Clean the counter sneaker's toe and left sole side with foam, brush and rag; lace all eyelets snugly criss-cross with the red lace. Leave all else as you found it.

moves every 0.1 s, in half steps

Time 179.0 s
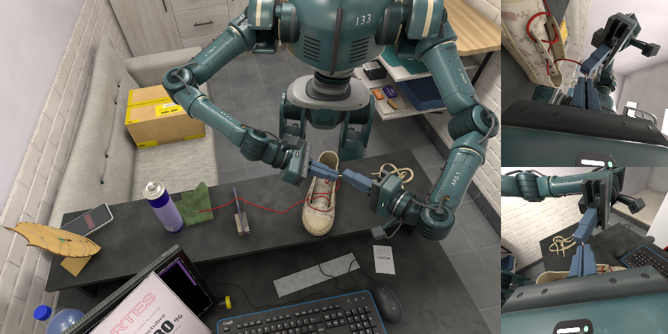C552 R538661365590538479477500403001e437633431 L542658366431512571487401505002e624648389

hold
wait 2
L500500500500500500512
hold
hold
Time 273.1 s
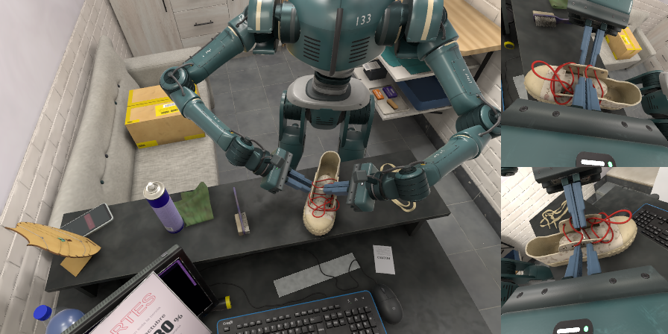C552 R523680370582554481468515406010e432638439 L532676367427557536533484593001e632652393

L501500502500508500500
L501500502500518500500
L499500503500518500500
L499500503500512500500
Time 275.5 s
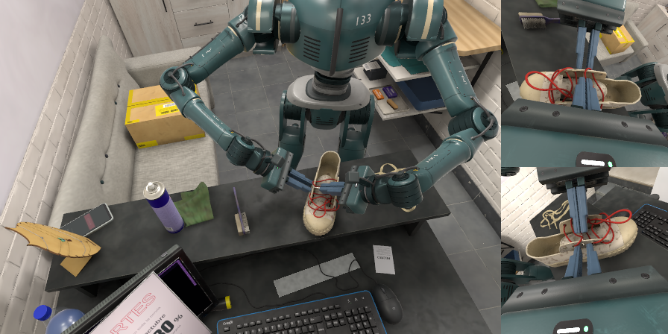C552 R524680370582554481468515406010e432638439 L530677368432557545544483588001e626652391

L486502505
L488500504
L490500502
L491500501
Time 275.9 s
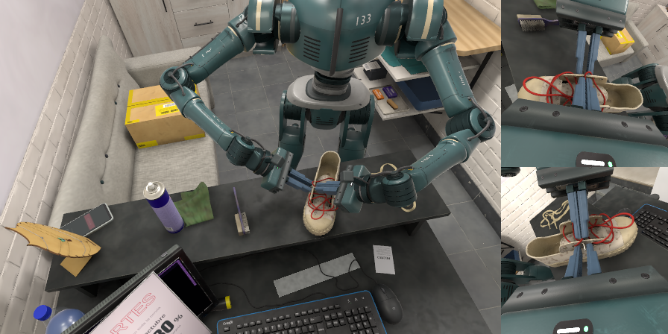C552 R524680370582554481468515406010e432638439 L527677369432557545544484588001e624652391

L494500502
hold
hold
R500500500500500500490
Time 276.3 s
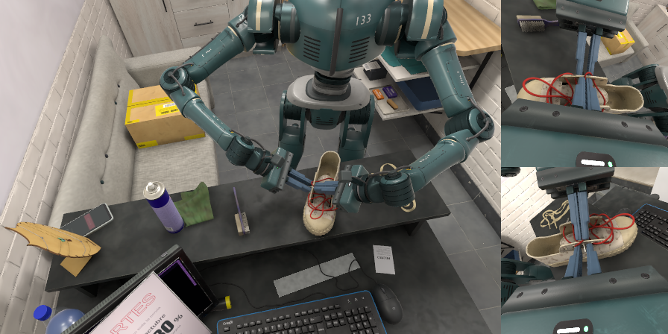C552 R524680370582554481468515406010e432638439 L526677369432558545544484588001e624652391

hold
hold
hold
hold
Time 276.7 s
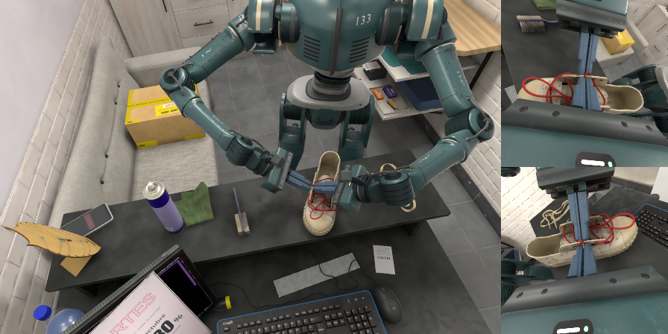C552 R523680370582554481468515406002e432638439 L526677369432557545544484588001e624652391

hold
L499502498500500500510
L498502497500500500509
L498500497
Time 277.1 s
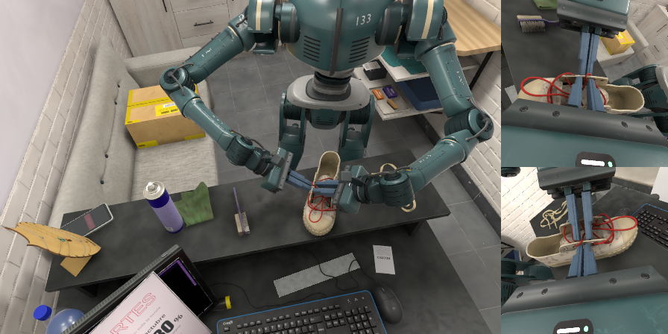C552 R523680370582554481468515406002e432638439 L526677369432557545544483588010e623652391

L499500496
hold
L501498494
L502488489
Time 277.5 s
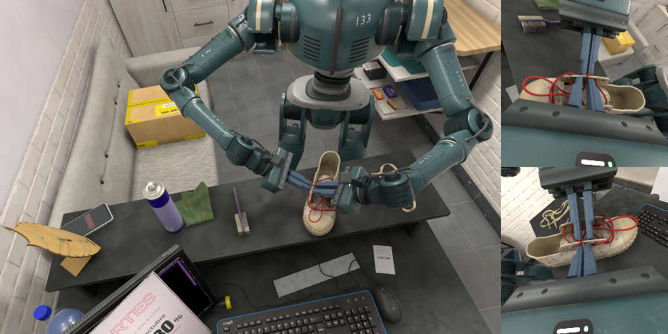C552 R523680370582554481468515406002e432638439 L526677368432557545544483588010e623652390

L499480481500500500503
L482482478
L465490478
L465504488
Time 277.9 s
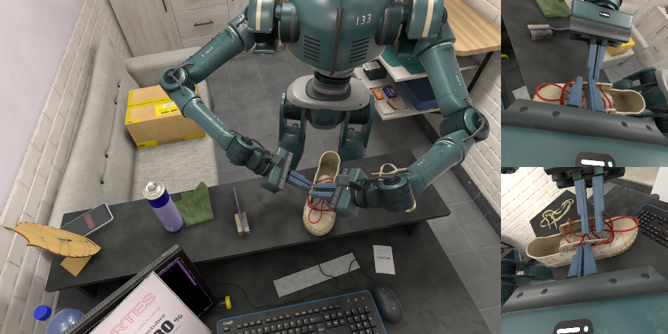C552 R524680370582554481468515406002e432638439 L522674364432557545544483588011e617649388

L475510495500500500503
L488510501
L498508501
L501506502
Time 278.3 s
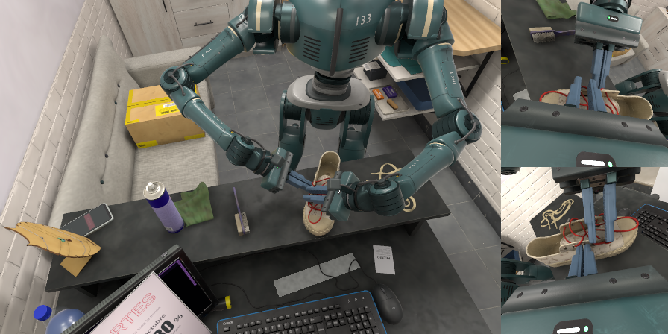C552 R524680370582554481468515406002e432638439 L519676363432557545544483588014e614650388

L500504500
R494502502 L500504500
R485502503
R477496506
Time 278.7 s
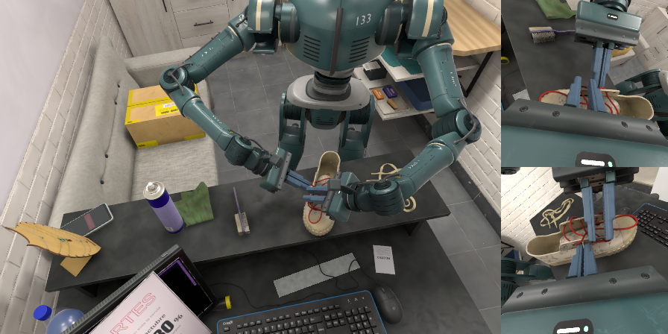C552 R522680371582554481468515406002e431638440 L519676363431557545544483588014e614650388

R476488507
R485466506501500502500
R495446503500500507500
R501440502500502517500
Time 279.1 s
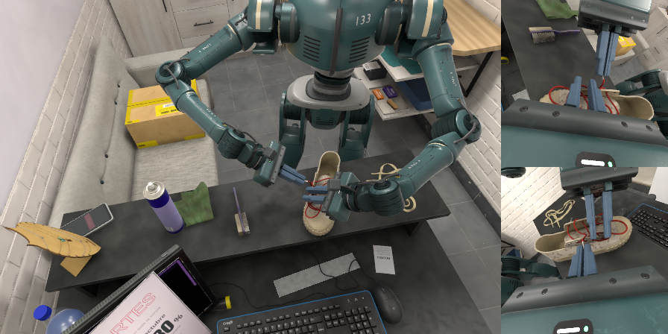C552 R519675372581555481468515407002e429634442 L519676363431557545544483588014e614650388

R503444501499506527500
R502448499498506533500e504428478
R502450499500506534500e511424473
R502450499500506534500
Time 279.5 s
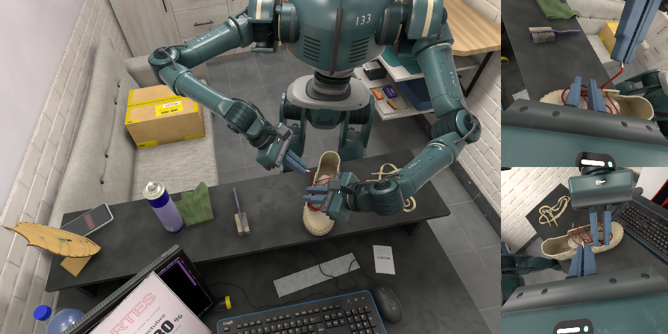C552 R519662372565573477461506408002e430619437 L519676363431557545544483588014e614650388

R502452499500506534500
R500450500500506534500
R499450498498508533500
R499450498498508533500
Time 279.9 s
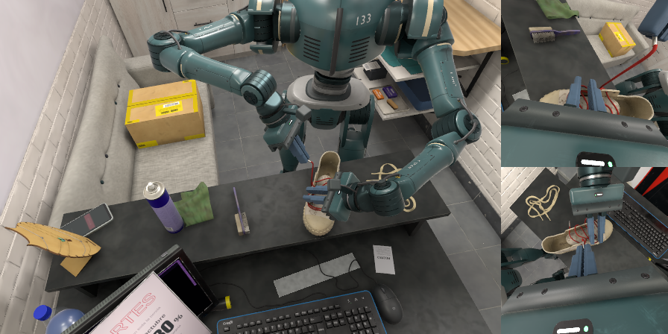C552 R519651372543586474456495410002e435606432 L519676363431557545544483588014e614650388

R499450498500506534500
R499450498498506536500
R499450498500508534500
R497454499500506532500
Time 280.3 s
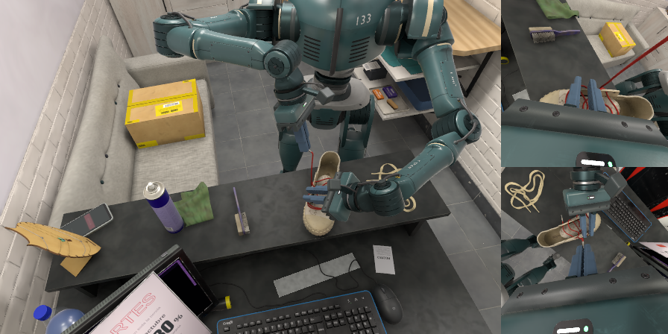C552 R518640372518594471454482413002e444593427 L519676363431557545544483588014e614650388

R498462501500504524500
R500480500499502513500
hold
hold
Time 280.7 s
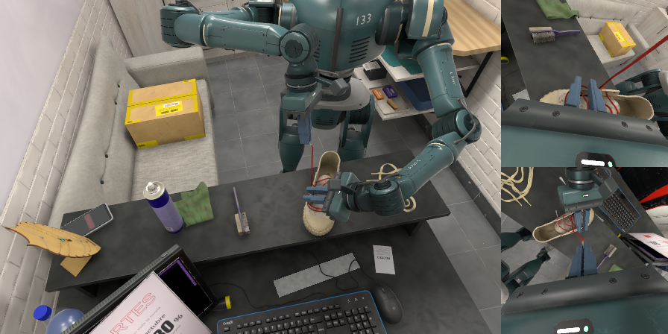C552 R518635372506595471455477414002e449587425 L519676363431557545544483588014e614650388

R500500500500500500500
hold
R499506498493496500500 L503492501498500501530
R497516492483488500500e482504513 L504472502499498506500
